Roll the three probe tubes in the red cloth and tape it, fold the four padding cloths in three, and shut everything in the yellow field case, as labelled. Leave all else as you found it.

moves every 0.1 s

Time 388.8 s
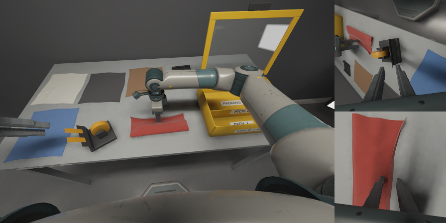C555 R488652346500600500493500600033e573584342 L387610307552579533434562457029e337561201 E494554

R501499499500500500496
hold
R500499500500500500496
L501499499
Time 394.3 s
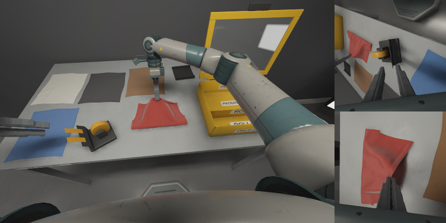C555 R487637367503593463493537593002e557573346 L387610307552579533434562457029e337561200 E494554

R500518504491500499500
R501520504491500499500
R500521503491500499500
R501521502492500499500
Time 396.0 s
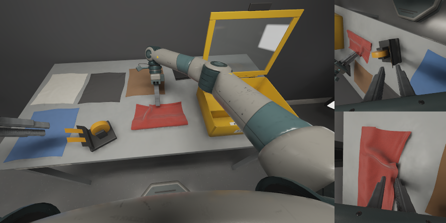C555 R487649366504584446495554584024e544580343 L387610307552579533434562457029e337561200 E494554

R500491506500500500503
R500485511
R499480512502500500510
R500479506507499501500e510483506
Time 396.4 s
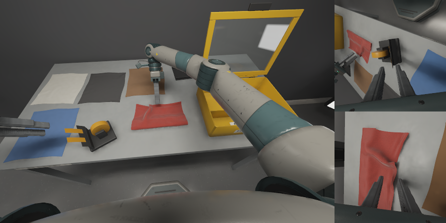C555 R486645369504584446495554584037e541577343 L387610307552579533434562457029e337561200 E494554

R501480496512499502510e532483510
R503484484515499502500e549484509
R504486473517499502500e553486507
R504488464518499502509
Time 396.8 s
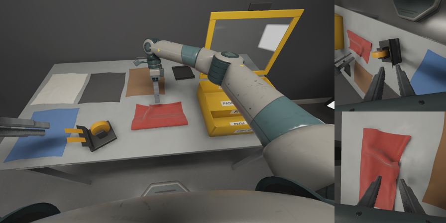C555 R486640367504591459493541591047e554572346 L387610307552579533434562457029e337561200 E494554

R504491459518499503500
R504495455518500503506
R504500450518500503500
R504504448517500503507
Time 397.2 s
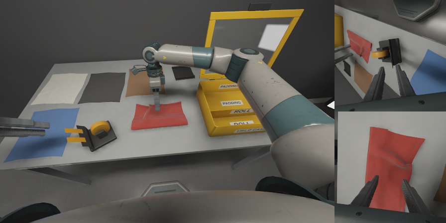C555 R487638354502598478491522597062e568570346 L387610307552579533434562457029e337561200 E494554

R504508448517500503500
R504513455515500502503
R503517467512500502500
R502519480508500501500
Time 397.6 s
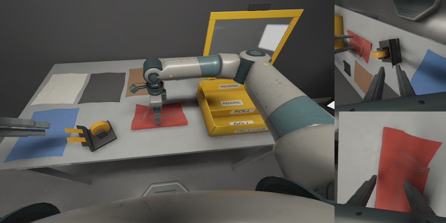C555 R488641341500600494491506599072e573571345 L387610307552579533434562457029e337561201 E494554

R502518490
R501514496
R501509498
hold
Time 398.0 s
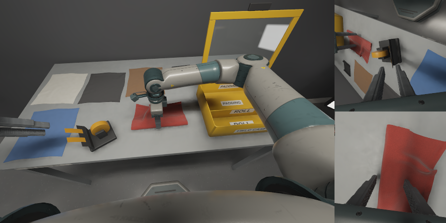C555 R488647338500600499491501600072e573574345 L387610307552579533434562457029e337561201 E494554

hold
hold
R501501499
R501504499
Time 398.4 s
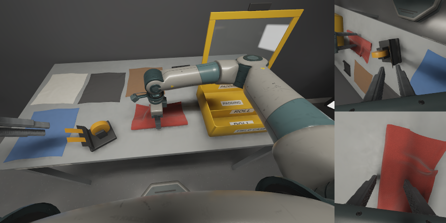C555 R488648338500600499491501600072e573575345 L387610307552579533434562457029e337561201 E494554

R501509499
R501511499
R501511498
R501510498501500500497
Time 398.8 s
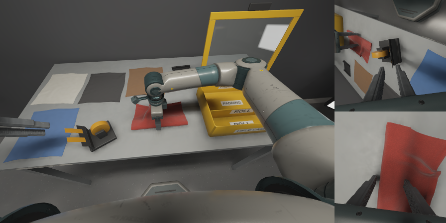C555 R488651338500600499491501600071e573577344 L387610307552579533434562457029e337561201 E494554

hold
R501503498501500500497
hold
R501500497500500500497
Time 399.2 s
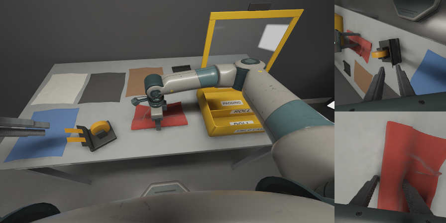C555 R488652338500600500491500600063e572578344 L387610307552579533434562457029e337561201 E494554

hold
R502499497500500500497
hold
R501499498500500501497
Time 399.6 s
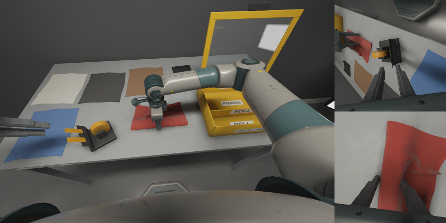C555 R488652337500600500491500600060e573578344 L387610307552579533434562457029e337561201 E494554

R501499499
R501499499500500500497
R501499499500500500500
R501499499500500500497
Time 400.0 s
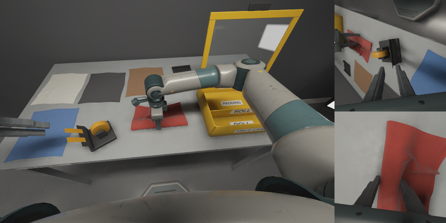C555 R488652337500600500491500600051e573578344 L387610307552579533434562457029e337561201 E494554

hold
R501500499500500500497
hold
R501500500500500500497
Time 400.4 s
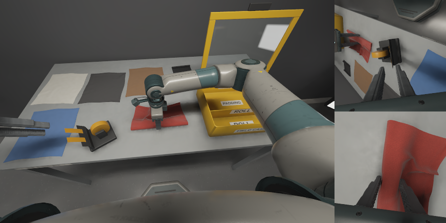C555 R488652337500600500491500600047e573578344 L387610307552579533434562457029e337561201 E494554

hold
R501499500500500500497
R501499499
hold
hold
R501500499500500500497
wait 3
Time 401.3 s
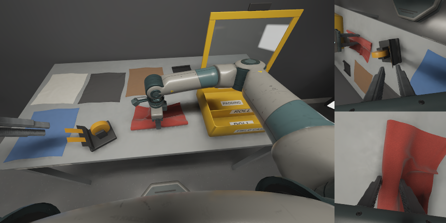C555 R488652337500600500491500600047e573578344 L387610307552579533434562457029e337561201 E494554

hold
hold
R501498499
R501496499
R501493499
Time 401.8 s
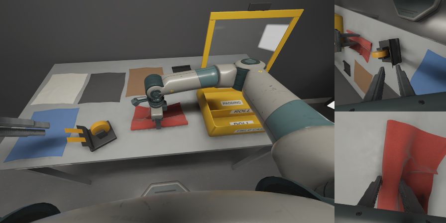C555 R488652337500600500491500600046e573578344 L387610307552579533434562457029e337561201 E494554

R501489499
R501486499500500500497
R501484499500500500497
R501484499
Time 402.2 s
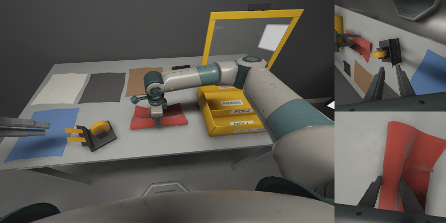C555 R488648337500600500491500600046e573576344 L387610307552579533434562457029e337561201 E494554

R501486499
R501490499
R501494499
hold
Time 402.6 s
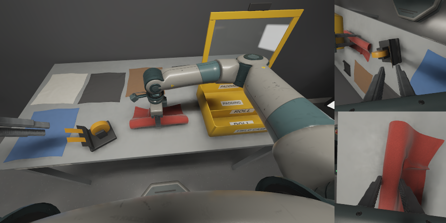C555 R488645337500600500491500600046e573574345 L387610307552579533434562457029e337561201 E494554

R501498499
hold
hold
R501496499
R501493499
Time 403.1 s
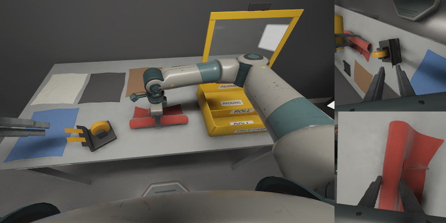C555 R488645337500600500491500600045e573574345 L387610307552579533434562457029e337561201 E494554

R501487498
R501481498
R502475497
R502471496500500500497
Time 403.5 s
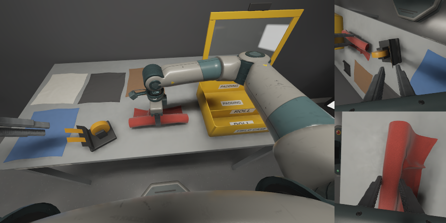C555 R488641336500600500491500600045e573571345 L387610307552579533434562457029e337561201 E494554

R502469494
R502468493
R502469492500500500497
R502470490
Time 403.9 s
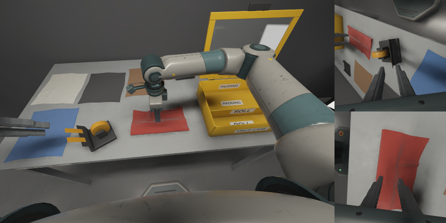C555 R488631335500600500491500600039e573566346 L387610307552579533434562457029e337561201 E494554

R502474489500500500497
R502482492
R501490495500500500497
hold
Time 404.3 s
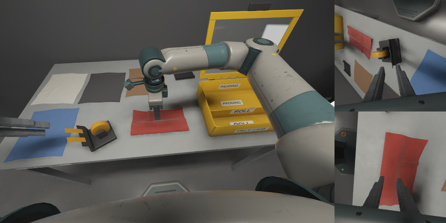C555 R489625333500600500491500600033e572562347 L387610307552579533434562457029e337561201 E494554

R501498499500500500497
hold
R501499499500500500497
hold
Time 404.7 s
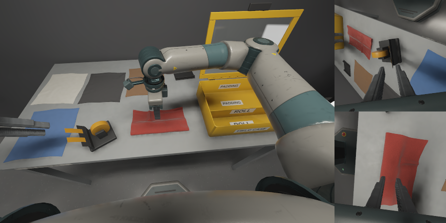C555 R489624332500600500491500600027e572562347 L387610307552579533434562457029e337561201 E494554

R501500499500500500497
hold
R501500499500500500497
R501499499
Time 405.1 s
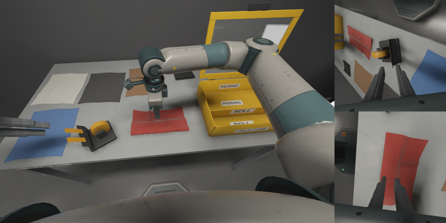C555 R489625332500600500491500600021e572562347 L387610307552579533434562457029e337561201 E494554

R501499499500500500497
hold
R501499499500500500497
hold
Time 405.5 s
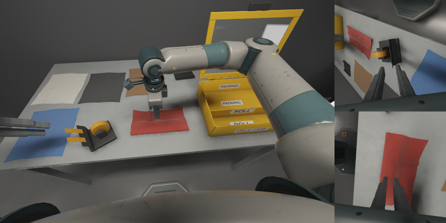C555 R489625332500600500491500600015e572562347 L387610307552579533434562457029e337561201 E494554

R501499499500500500497
hold
R501499499500500501497
hold
